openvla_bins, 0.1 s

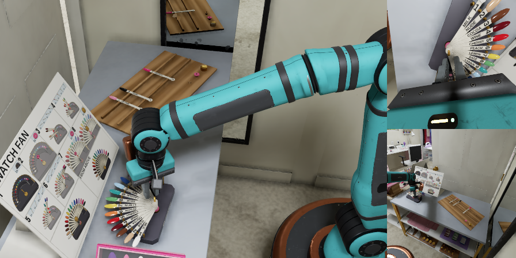R -111 164 1178, -6 72 69, -89 28 -37, 15. Camera 1729, 3 -75 -66

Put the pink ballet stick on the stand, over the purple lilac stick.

128 120 126 128 128 128 35
